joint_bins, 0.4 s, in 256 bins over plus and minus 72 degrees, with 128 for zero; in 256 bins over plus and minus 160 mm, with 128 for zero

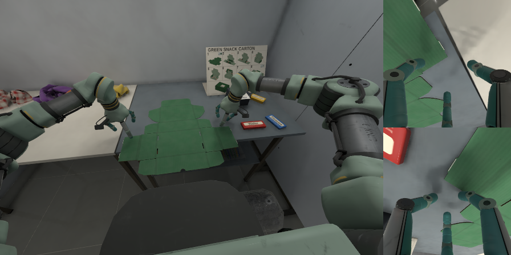R joints 96 42 -106 86 -108 80 107, 594 -251 828, 16 12 -98, -5 99 11, 47, tips 0 -30 146, 30 16 148, -26 15 146. L joints 83 40 -80 90 -138 111 102, 578 247 847, 13 2 -99, 0 100 2, 92, tips 0 53 147, 50 -27 147, -46 -26 147. Torso joints 266. Base. Head -8 46. Camera 107 -11 1302, 68 -10 -72, -14 -99 0

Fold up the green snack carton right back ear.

119 132 142 109 157 130 85 80 128 128 128 126 127 128 128 128 128 126 132 124 147 127 138 139 162 128 128 128 127 129 128 128 128 128 128 128 128 128 128 128
